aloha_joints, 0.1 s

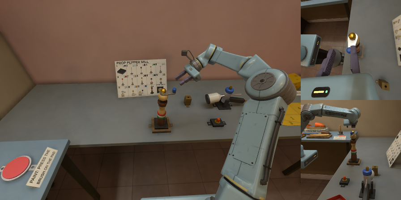R joints 39 50 55 68 -15 105 47, 617 12 362, -20 82 -54, 97 23 0, 40. Torso joints 570. Camera 24 181 738, 75 -3 -66, -5 -100 0
[0.686, 0.880, 0.952, 1.193, -0.267, 1.827, 0.822, 0.56, 0.570]

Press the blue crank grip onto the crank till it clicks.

done
